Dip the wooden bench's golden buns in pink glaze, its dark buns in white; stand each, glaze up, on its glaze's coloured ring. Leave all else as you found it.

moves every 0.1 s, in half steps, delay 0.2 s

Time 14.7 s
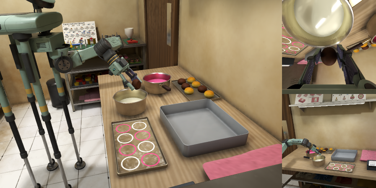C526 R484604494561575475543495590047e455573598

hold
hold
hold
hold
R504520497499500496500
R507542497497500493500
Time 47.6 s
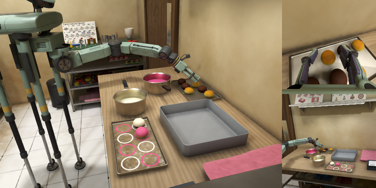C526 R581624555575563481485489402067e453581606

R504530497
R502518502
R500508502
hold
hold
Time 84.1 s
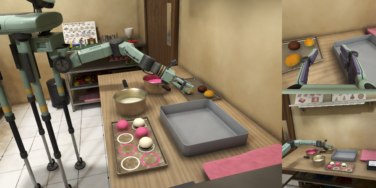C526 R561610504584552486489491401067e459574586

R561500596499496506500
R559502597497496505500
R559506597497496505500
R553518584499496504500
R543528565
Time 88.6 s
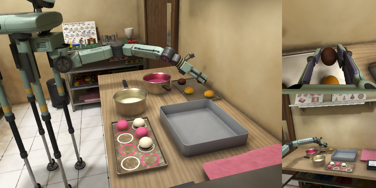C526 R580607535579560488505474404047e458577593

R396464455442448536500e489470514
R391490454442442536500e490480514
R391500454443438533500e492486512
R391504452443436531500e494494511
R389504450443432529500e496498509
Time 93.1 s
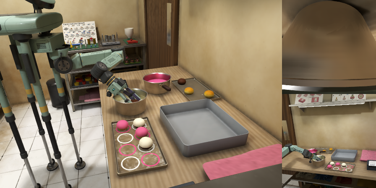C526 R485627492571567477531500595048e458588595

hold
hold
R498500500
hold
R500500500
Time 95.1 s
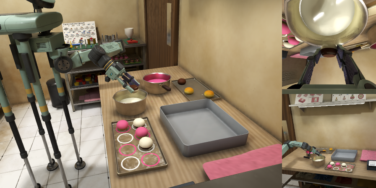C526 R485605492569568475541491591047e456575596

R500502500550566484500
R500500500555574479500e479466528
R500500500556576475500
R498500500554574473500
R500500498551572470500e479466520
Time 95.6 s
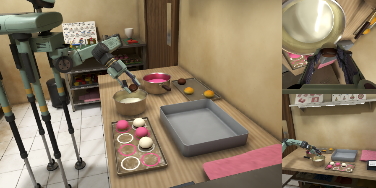C526 R485605492562570465578445529047e452567603

R500500498551570468500
R500498500550566462500e486478513
R500498500547562460500e496504511
R500500500547556458500
R501500496548550454500e501500496
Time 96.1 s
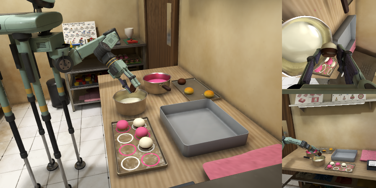C526 R484605492562568460555427460047e448562607

R498498480549546450500e515506473
R498498456547540450500e529508448
R494498426551536447500e541502405
R491498400553530445500e544500367
R488498374553524447500e539498332
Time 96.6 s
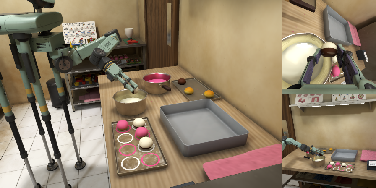C526 R484605480575553461492449414047e453562595

R487498360552518451500e526508316
R485502356543514459500e504506322
R485512358535510469500e484502332
R487532378523506479500e477514360
R489552398512504488500
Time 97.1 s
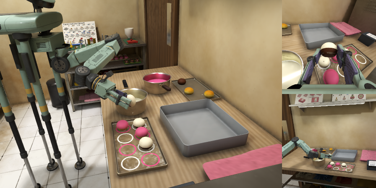C526 R481606446587538468468493405047e457563549

R493554430505502495500
R496542458
R497522482
hold
hold
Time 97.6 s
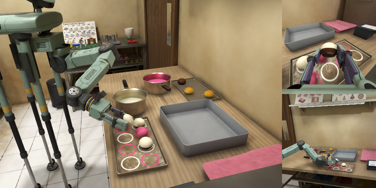C526 R479617429588535469466501406047e453570530

hold
R502500500
hold
hold
hold
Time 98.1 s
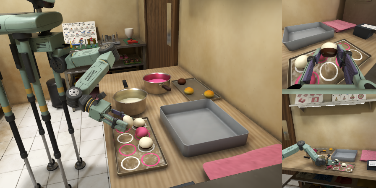C526 R479617429588535468466500406047e453571531

R502514500500502500500
R502528500500504500500
R504538499500504502500
R506540497501506504500
R506540497501506504500
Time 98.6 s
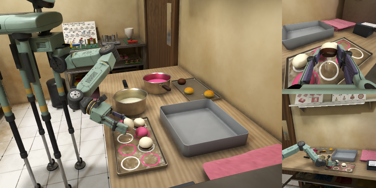C526 R479622429587535467464500407047e454573531

R504534499500504502500
R502526500e500504498
R502518500e500504498
Re500502498
R500502500
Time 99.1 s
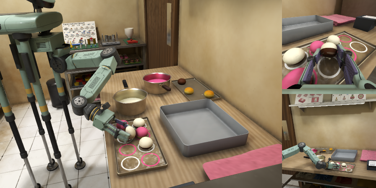C526 R481630429586537464461500408047e455577531

hold
hold
R500500500500500500514
hold
hold
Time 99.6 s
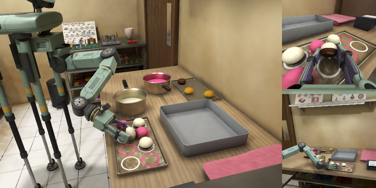C526 R481631429586537464461500408048e455577531

hold
hold
hold
hold
hold
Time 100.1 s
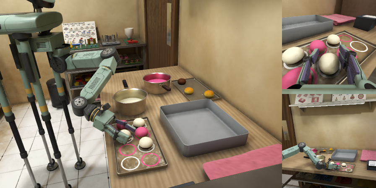C526 R481631429586537464461500408061e455577531

R500484500
R500462500
R500428500
R500402500
R500386500e489436518
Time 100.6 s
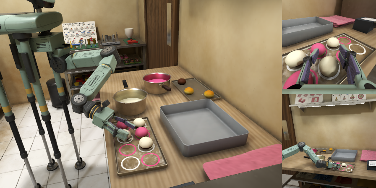C526 R481622429586537464461500408061e455573533

R500386500500500500506e487438515
R500408500e494468511
R503436504500500502500e504498511
R513468514503496506500e509510517
R524490528503492507500e508502521
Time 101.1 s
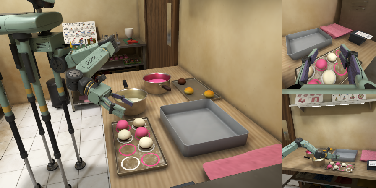C526 R480596429585538464461500408067e453562537

R540500549502488512500e511500537
R556502567503484518500e512494551
R567504583505480524500
R572502590505476527500
R575502595504474530500
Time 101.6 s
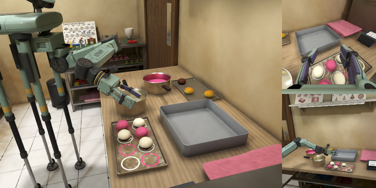C526 R495595446582553478475498403067e456562548

R573502594501474528500
R575502594501472524500
R575502595500472520500e504500540
R575502594499474516500e501498538
R577498595496472513500
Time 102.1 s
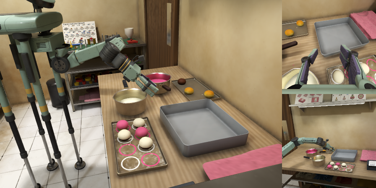C526 R513596469571570496498496400067e458563561

R575500592496472511500
R575500594497472507500
R573500594498474502500
R575500595500472498500e499500525
R577500595499472496500e499498516
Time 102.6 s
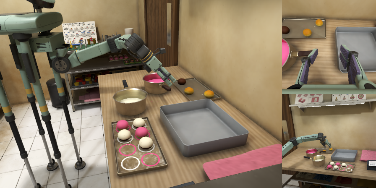C526 R534596495563577511524494403067e459565570

R577500595498472492500e501504516
R577514595500474490500e505516513
R572532590502476489500e504520511
R564562579502480491500
R553586565502484491500
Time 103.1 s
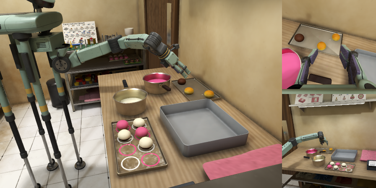C526 R556601523563572528549491413067e460568573

R537580544503490493500
R521556524501494496500
R508526509
hold
hold
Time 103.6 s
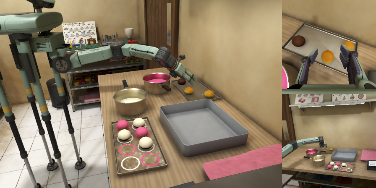C526 R564616532563570534555490417067e461577575

hold
hold
R502516500500502500500
R504532501500504500500
R509542504500506500500
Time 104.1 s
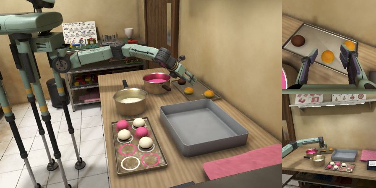C526 R564617532563570533554490417067e461578576

R511544506500508498500e501516514
R509542504500506498500
R507538505500506500500
R504528501500504500500
R502518502
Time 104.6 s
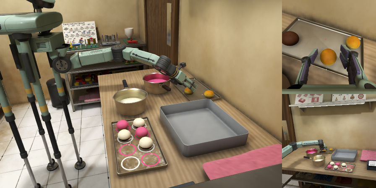C526 R566629533566569530549490413067e462583578

R500510500
hold
hold
R500498500500500500479
hold
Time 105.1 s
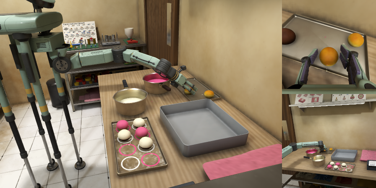C526 R566631533566569529549490413067e462584579

R500500500
hold
hold
hold
hold
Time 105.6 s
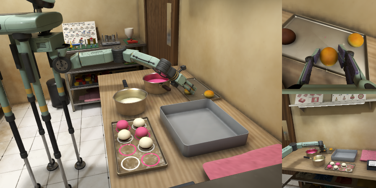C526 R566630533566569529549490413049e462584579

hold
hold
hold
hold
hold
